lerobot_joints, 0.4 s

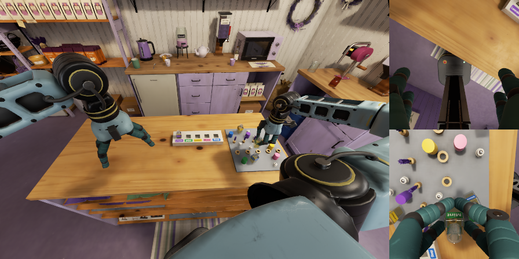R joints 64 116 -85 113 -87 69 34, 260 -533 141, 0 0 -100, -80 60 0, 0, tips 19 -6 131, 19 7 130, -19 21 131, -19 -20 131. L joints 104 18 -86 96 -76 97 -11, 409 8 313, 0 0 -100, 0 -100 0, 112, tips 19 66 131, 19 -66 131, -19 -66 131, -19 66 131. Torso joints 834. Head -33 47. Camera 110 -37 637, 57 -37 -73, -54 -84 0
{"right_j1.pos": 64.0, "right_j2.pos": 116.3, "right_j3.pos": -85.2, "right_j4.pos": 113.4, "right_j5.pos": -86.6, "right_j6.pos": 68.8, "right_j7.pos": 34.1, "right_grip.pos": 0, "right_thumb_x.pos": 18.6, "right_thumb_y.pos": -6.1, "right_thumb_z.pos": 130.6, "right_index_x.pos": 18.6, "right_index_y.pos": 7.1, "right_index_z.pos": 130.3, "right_middle_x.pos": -18.6, "right_middle_y.pos": 20.6, "right_middle_z.pos": 131.1, "right_ring_x.pos": -18.6, "right_ring_y.pos": -20.2, "right_ring_z.pos": 131.1, "left_j1.pos": 103.7, "left_j2.pos": 17.8, "left_j3.pos": -86.1, "left_j4.pos": 95.9, "left_j5.pos": -76.1, "left_j6.pos": 96.8, "left_j7.pos": -10.7, "left_grip.pos": 100, "left_thumb_x.pos": 18.6, "left_thumb_y.pos": 66.1, "left_thumb_z.pos": 131.0, "left_index_x.pos": 18.6, "left_index_y.pos": -66.1, "left_index_z.pos": 131.0, "left_middle_x.pos": -18.6, "left_middle_y.pos": -66.1, "left_middle_z.pos": 131.0, "left_ring_x.pos": -18.6, "left_ring_y.pos": 66.1, "left_ring_z.pos": 131.0, "t1.pos": 834.0, "pan.pos": -32.9, "tilt.pos": 47.1}

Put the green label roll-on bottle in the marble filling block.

{"right_j1.pos": 63.5, "right_j2.pos": 97.9, "right_j3.pos": -75.4, "right_j4.pos": 112.0, "right_j5.pos": -90.5, "right_j6.pos": 78.1, "right_j7.pos": 49.9, "right_grip.pos": 0, "right_thumb_x.pos": 18.6, "right_thumb_y.pos": -4.1, "right_thumb_z.pos": 129.9, "right_index_x.pos": 18.6, "right_index_y.pos": 3.8, "right_index_z.pos": 128.8, "right_middle_x.pos": -18.6, "right_middle_y.pos": 16.5, "right_middle_z.pos": 130.0, "right_ring_x.pos": -18.6, "right_ring_y.pos": -16.0, "right_ring_z.pos": 130.0, "left_j1.pos": 103.7, "left_j2.pos": 17.9, "left_j3.pos": -86.1, "left_j4.pos": 96.1, "left_j5.pos": -76.1, "left_j6.pos": 96.8, "left_j7.pos": -10.6, "left_grip.pos": 100, "left_thumb_x.pos": 18.6, "left_thumb_y.pos": 66.1, "left_thumb_z.pos": 131.0, "left_index_x.pos": 18.6, "left_index_y.pos": -66.1, "left_index_z.pos": 131.0, "left_middle_x.pos": -18.6, "left_middle_y.pos": -66.1, "left_middle_z.pos": 131.0, "left_ring_x.pos": -18.6, "left_ring_y.pos": 66.1, "left_ring_z.pos": 131.0, "t1.pos": 834.0, "pan.pos": -32.9, "tilt.pos": 47.1}
